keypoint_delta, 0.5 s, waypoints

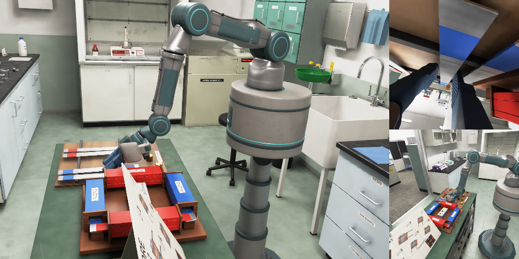R -277 583 1106, -71 67 -21, 28 0 -96, 34. Base. Camera 1492, 2 35 94, 100 -6 0

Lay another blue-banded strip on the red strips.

R500497500510500466491500532 B500500500
